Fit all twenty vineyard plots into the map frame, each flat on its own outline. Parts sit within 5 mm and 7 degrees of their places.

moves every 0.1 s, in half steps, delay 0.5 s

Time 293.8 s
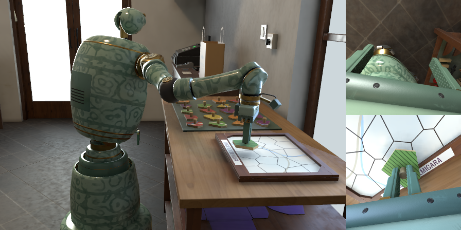C516 R565593505500600500461500408014e501556534 L432687737499600500600501490110e385622683

R512500500
R505506501
R503514501
R500520500
R500520500
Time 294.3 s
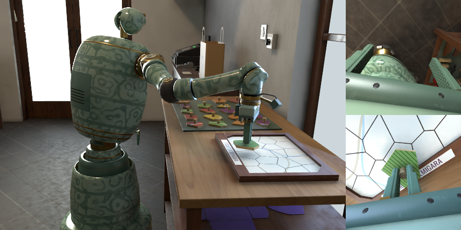C516 R566593505501600500461500408014e502556534 L432687737499600500600501490110e385622683

R498516501
R497512499
R499510498
R497510499
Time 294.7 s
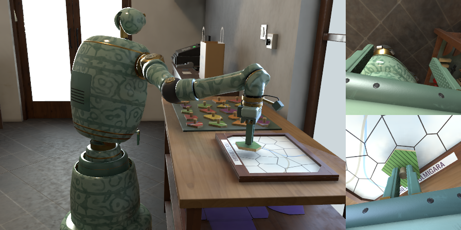C516 R568594505501600500461500408014e503556535 L432687737499600500600501490110e385622683

R498508501
R498506501
hold
R499500498
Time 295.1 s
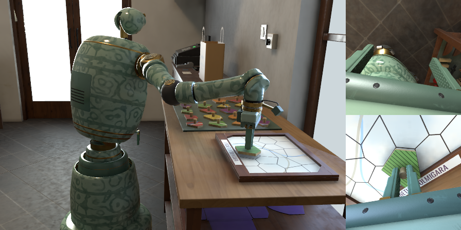C516 R568598505501600500461500408014e503558535 L432687737499600500600501490110e385622683

hold
hold
R500498500500500500522
hold
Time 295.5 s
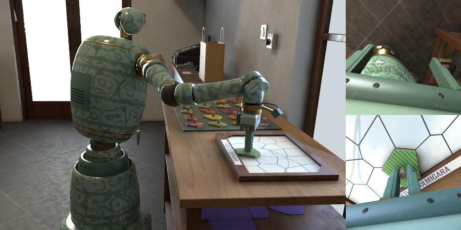C516 R568600505501600500461500408014e502559535 L432687737499600500600501490110e385622683

hold
hold
hold
R500490500
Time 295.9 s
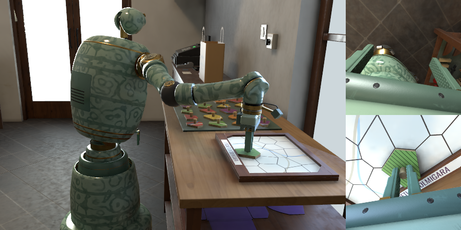C516 R567600505501600500461500408014e502559535 L432687737499600500600501490110e385622683

R498478501e503498501
R500464509e500490500
R503458521
R507462544
R509470568
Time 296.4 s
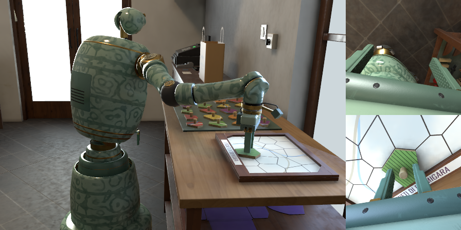C516 R568600505501600500461500408036e502559535 L432687737499600500600501490110e385622683

R512484594500500500500
R513494612500500500500e491490496
R516500622e500494500
R518500625e515484503
